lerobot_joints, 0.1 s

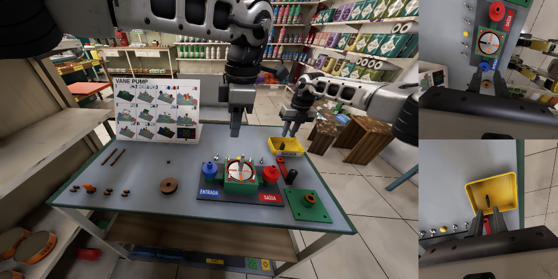R joints 97 36 -108 45 -76 84 16, 587 -363 107, 0 0 -100, -14 -99 0, 22. L joints 125 -6 -111 70 -49 82 -32, 426 -85 250, 1 0 -100, -99 14 -1, 26. Torso joints 366. Base. Head -3 38. Camera 126 -5 452, 79 -4 -62, -5 -100 0
{"right_j1.pos": 96.6, "right_j2.pos": 36.0, "right_j3.pos": -108.2, "right_j4.pos": 45.2, "right_j5.pos": -75.9, "right_j6.pos": 83.8, "right_j7.pos": 15.8, "right_grip.pos": 20, "left_j1.pos": 125.2, "left_j2.pos": -6.2, "left_j3.pos": -111.1, "left_j4.pos": 69.6, "left_j5.pos": -48.9, "left_j6.pos": 82.2, "left_j7.pos": -31.5, "left_grip.pos": 23, "t1.pos": 366.3, "forward.pos": 0.0, "left.pos": 0.0, "turn_left.pos": 0.0, "pan.pos": -2.9, "tilt.pos": 38.1}

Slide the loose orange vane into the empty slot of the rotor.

{"right_j1.pos": 96.6, "right_j2.pos": 36.0, "right_j3.pos": -108.2, "right_j4.pos": 45.2, "right_j5.pos": -75.9, "right_j6.pos": 83.8, "right_j7.pos": 15.9, "right_grip.pos": 20, "left_j1.pos": 127.0, "left_j2.pos": 3.5, "left_j3.pos": -112.6, "left_j4.pos": 80.5, "left_j5.pos": -50.2, "left_j6.pos": 80.1, "left_j7.pos": -31.9, "left_grip.pos": 23, "t1.pos": 365.9, "forward.pos": -0.2, "left.pos": 0.0, "turn_left.pos": 0.0, "pan.pos": -3.0, "tilt.pos": 38.0}
